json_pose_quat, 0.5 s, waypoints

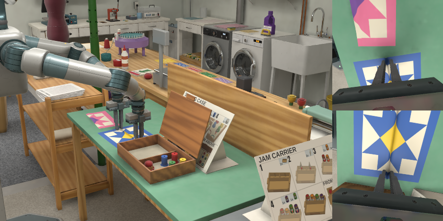R 633 -234 13, 0 0 -100, 100 5 0, 16. L 622 2 13, 0 0 -100, 100 5 0, 16. Base. Camera -255 -2060 913, 47 81 -34, 86 -50 0
{"right": {"position": [0.633, -0.234, 0.013], "rotation": [0.001, -0.688, -0.725, -0.001], "gripper": 0.016}, "left": {"position": [0.622, 0.002, 0.013], "rotation": [0.000, -0.688, -0.726, -0.001], "gripper": 0.016}, "base": [0.000, 0.000, 0.000]}

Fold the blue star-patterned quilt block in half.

{"right": {"position": [0.633, -0.234, 0.009], "rotation": [0.000, -0.688, -0.726, -0.005], "gripper": 0.000}, "left": {"position": [0.622, 0.003, 0.009], "rotation": [0.000, -0.688, -0.725, 0.000], "gripper": 0.000}}
